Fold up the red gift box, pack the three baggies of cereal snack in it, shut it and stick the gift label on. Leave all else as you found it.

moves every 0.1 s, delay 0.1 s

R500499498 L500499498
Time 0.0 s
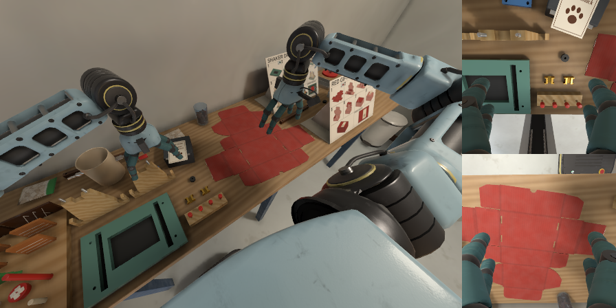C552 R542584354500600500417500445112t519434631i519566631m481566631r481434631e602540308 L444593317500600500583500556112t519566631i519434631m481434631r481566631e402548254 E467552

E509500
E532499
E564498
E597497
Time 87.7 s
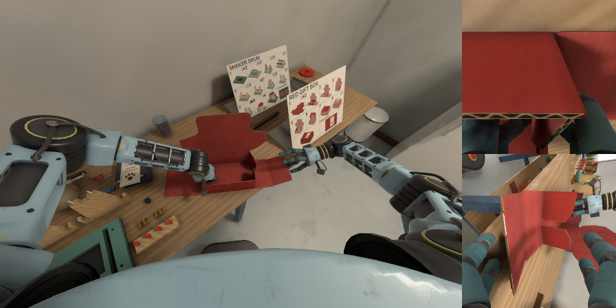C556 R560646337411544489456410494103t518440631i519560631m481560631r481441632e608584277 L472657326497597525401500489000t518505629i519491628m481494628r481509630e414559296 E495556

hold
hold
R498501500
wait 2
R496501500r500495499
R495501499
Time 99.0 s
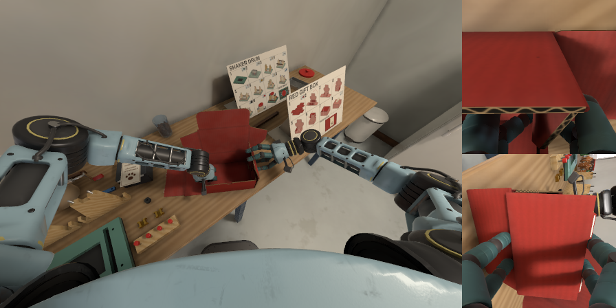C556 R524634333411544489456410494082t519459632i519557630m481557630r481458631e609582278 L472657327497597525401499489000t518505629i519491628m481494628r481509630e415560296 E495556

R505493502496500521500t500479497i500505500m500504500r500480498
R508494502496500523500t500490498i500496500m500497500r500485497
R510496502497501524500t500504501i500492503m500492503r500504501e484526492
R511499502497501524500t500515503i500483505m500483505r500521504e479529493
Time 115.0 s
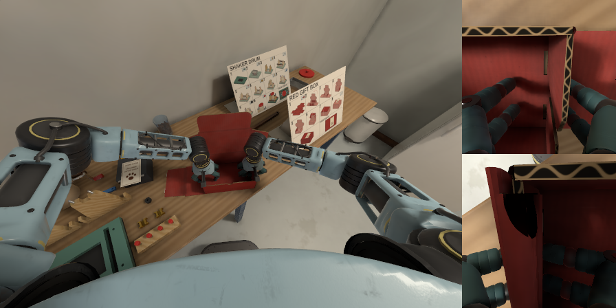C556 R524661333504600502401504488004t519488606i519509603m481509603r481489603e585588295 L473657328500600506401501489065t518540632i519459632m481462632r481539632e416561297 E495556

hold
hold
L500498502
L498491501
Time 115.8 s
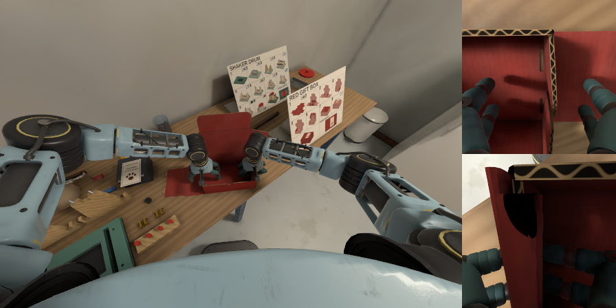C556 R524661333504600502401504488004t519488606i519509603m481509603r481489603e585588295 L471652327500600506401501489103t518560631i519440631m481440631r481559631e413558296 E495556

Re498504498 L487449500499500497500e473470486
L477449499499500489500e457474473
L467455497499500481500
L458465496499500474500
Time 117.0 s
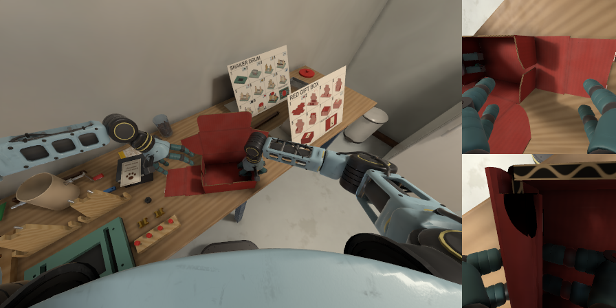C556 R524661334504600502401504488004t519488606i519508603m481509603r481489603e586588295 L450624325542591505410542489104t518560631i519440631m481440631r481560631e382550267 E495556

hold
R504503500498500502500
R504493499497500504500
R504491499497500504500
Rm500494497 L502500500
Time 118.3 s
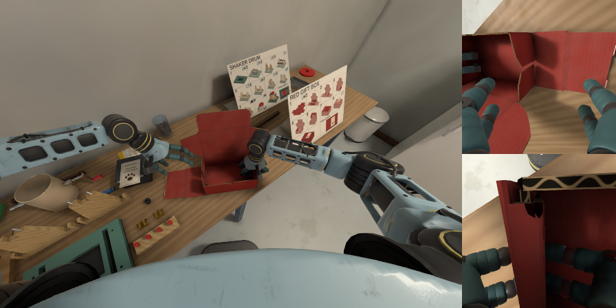C556 R524658332500600499401500488005t519487606i519508604m481509605r481489605e588587293 L450624324542591505410542489104t518560631i519440631m481440631r481560631e381550264 E495556

R501499498
R501499497
hold
R501499497
hold
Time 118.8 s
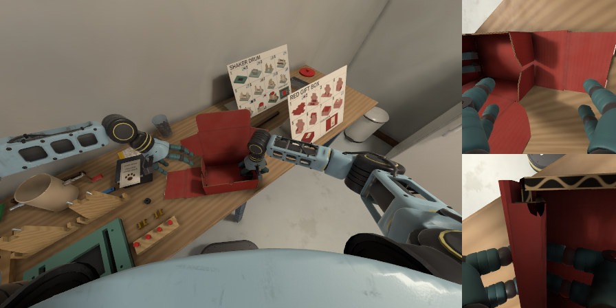C556 R524658331500600499401500488005t519487606i519509605m481509605r481489605e588587293 L450625324542591505410542489104t518560631i519440631m481440631r481560631e381550265 E495556

hold
Rt500502499
hold
hold
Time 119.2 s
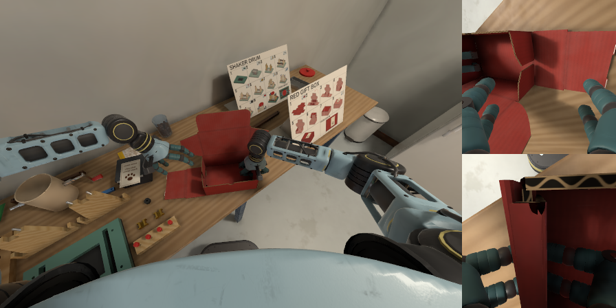C556 R524658331500600499401500488005t519487607i519509605m481509605r481489605e588587292 L450625324542591505410542489104t518560631i519440631m481440631r481560631e381550265 E495556

hold
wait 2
B500497503
B501487510
Ri500497498 B503474521
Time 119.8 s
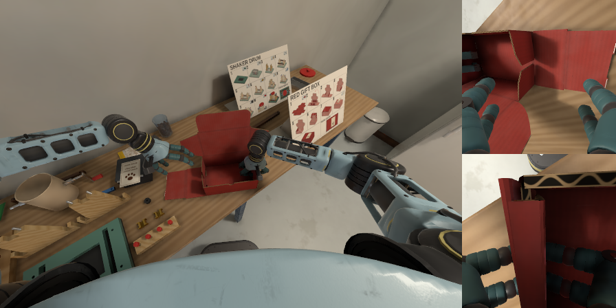C556 R525658331501600499401500488005t519487607i519508605m481509605r481489605e589587292 L450625324542591505410542489104t518560631i519440631m481440631r481560631e381550265 E495556

B504461532
Rm500495495 B505451540
B506444545
R501500499 B507442547
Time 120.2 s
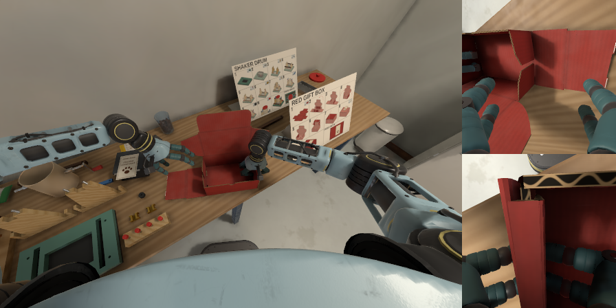C556 R525658331500600499401500488005t519487607i519509605m481509605r481489605e587587291 L451625324542591505410542489104t518560631i519440631m481440631r481560631e380550267 E495556

Rt500502499 B507443547
B506448543
B505456537
B504466528
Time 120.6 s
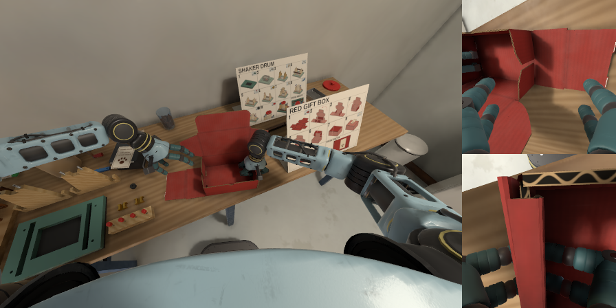C556 R524658331500600499401500488005t519487607i519508605m481509605r481489605e586587291 L450625324541591505410542489104t518560631i519440631m481440631r481560631e378550266 E495556

B502479517
B501492506
hold
hold
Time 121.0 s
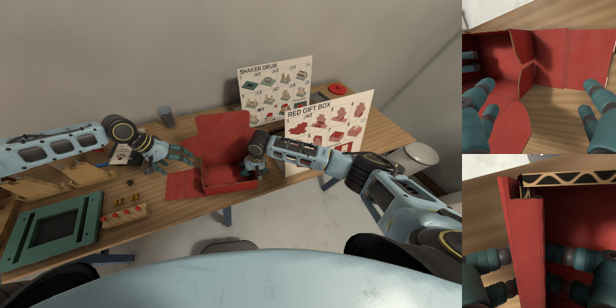C556 R524658331500600499401500488005t519487607i519508605m481509605r481489605e587587292 L449624323541591505410542489104t518560631i519440631m481440631r481560631e379550264 E495556

hold
hold
hold
hold
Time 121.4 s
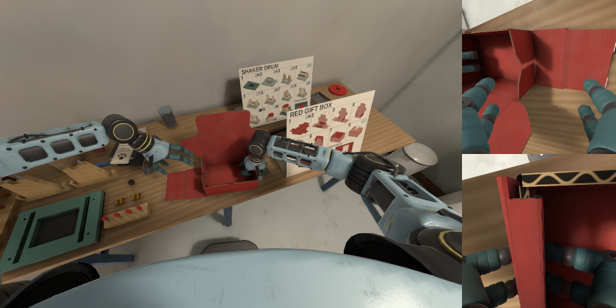C556 R525658331500600499401500488005t519487607i519508605m481509605r481489605e588587292 L450625324542591505410542489104t518560631i519440631m481440631r481560631e381550265 E495556

hold
hold
R500500499t500501500i500498499m500496497r500503498
R501503499i500499500m500499499r500501500
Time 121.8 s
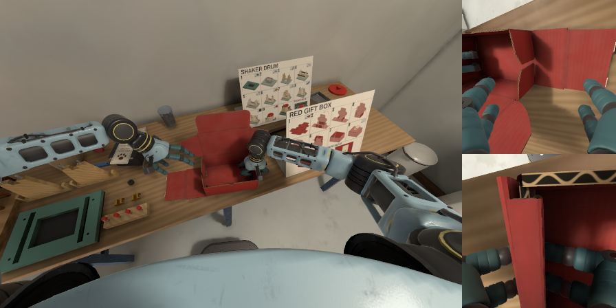C556 R524658331500600499401500488005t519487607i519509605m481509605r481489605e588587292 L450625324542591505410542489104t518560631i519440631m481440631r481560631e381550265 E495556

R501506499m500499500
R501507499i500499500m500499500r500501500
R500508499t500501499i500499499
R500509499
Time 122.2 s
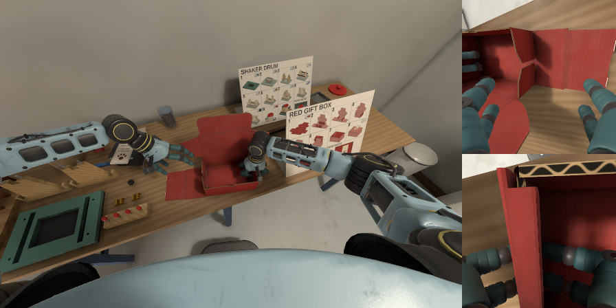C556 R524660331500600499401500488006t519487608i519509606m481510606r481488605e588587292 L450625324542591505410542489104t518560631i519440631m481440631r481560631e381550265 E495556

R500510499
hold
R501508499m500498499
Rr500502499
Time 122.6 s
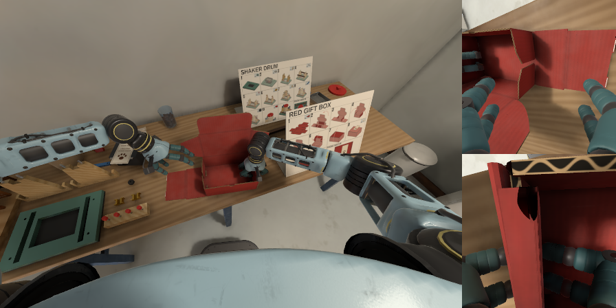C556 R524661332500600499401500488006t519487607i519509605m481510606r481488605e587588293 L450625324542591505410542489104t518560631i519440631m481440631r481560631e381550266 E495556

R501508499
Ri500499500m500498499
hold
Rt500502500
Rr500503499
Ri500498500
Rm500497499
L499501499500500498500
Rm500497498 L491506497501500492500
R501509499 L482512493502499484500
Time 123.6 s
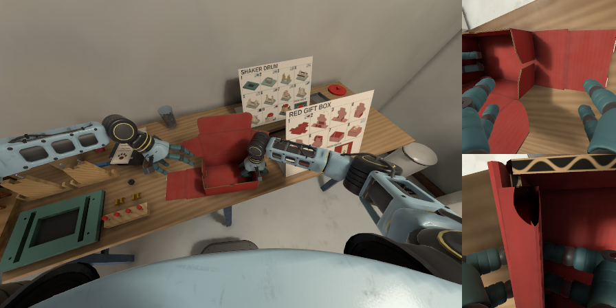C556 R524661332500600499401500488005t519487607i519509605m481510605r481488605e587588293 L450625324543590505410543489104t518560631i519440631m481440631r481560631e381551266 E495556

Rt500502499i500498499 L471518489503499475500
L463523487504498469500
Rr500504498 L458526486505498466500
Rm500497498 L457526487506497465500
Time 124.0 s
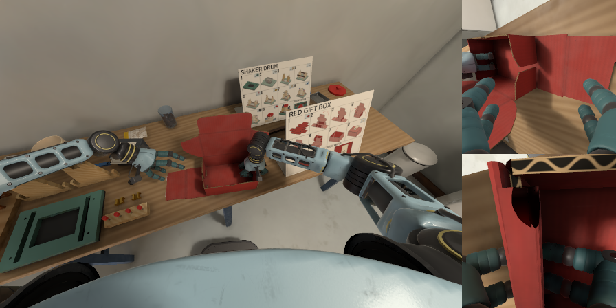C556 R524661332500600499401500488005t519487607i519508605m481510605r481488605e588588293 L442630321565575507425566490104t518560631i519440631m481440631r481560631e377556256 E495556

R501508499 L462524488506497468500
L468519491506497473500
R501509499 L480512495504498482500
hold
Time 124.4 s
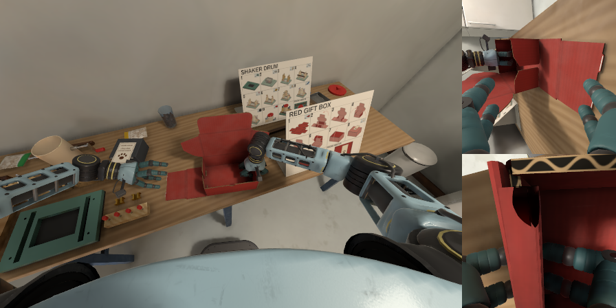C556 R525661332500600499401500488005t519487607i519508605m481510605r481488605e588588293 L430637317586549512452587492104t518560631i519440631m481440631r481560631e376563250 E495556

Rm500496498
hold
Rr500505498
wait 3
Ri500497499 L501499500
Rt500503499 L501499499
hold
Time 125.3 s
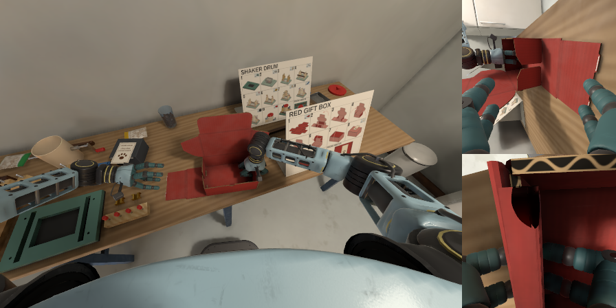C556 R525661332500600499401500488005t519487607i519508605m481509605r481489605e588588293 L428638316589544514457590493104t518560631i519440631m481440631r481560631e377565251 E495556

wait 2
Rm500496497r500505497
Lt500501500i500499500m500499500r500502500
Lt500503500i500497500m500497500r500504500
Lt500505500i500495500m500495500r500505500
Li500495500m500495500r500504500
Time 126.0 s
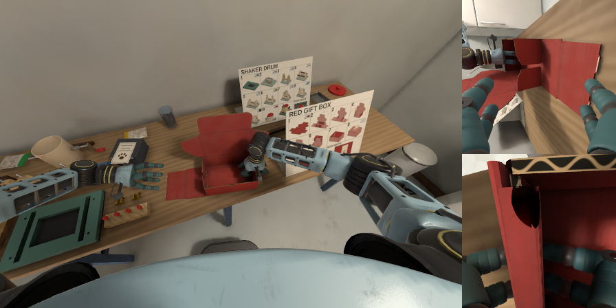C556 R525661332500600499401500488005t519487607i519508605m481509605r481489605e588588293 L428638316589544514457590493108t518562631i519438631m481438631r481562631e377565250 E495556

Lt500503500r500503500
Rr500506497
hold
Rm500495497
L500502501t500494500i500505500m500505500r500495500
L500510501500499500500
L500518501i500505500m500505500r500495500e504513502
